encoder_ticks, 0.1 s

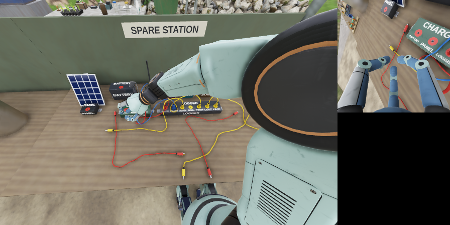R joints -30 13 110 63 36 67, 381 397 137, 5 72 -69, 7 -69 -72, 20, tips 0 -18 146, 16 9 146, -16 9 147. Torso joints 141. Base. Head -3 54. Camera 57 206 581, 58 -3 -81, -5 -100 0
1704,2191,3301,2760,2462,2806,20,0,-18,146,16,9,146,-16,9,147,141,0,0,2048,2015,2667

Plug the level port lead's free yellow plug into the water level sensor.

1657,2267,3252,2780,2444,2851,20,0,-18,146,16,10,147,-16,9,147,141,0,0,2048,2014,2665
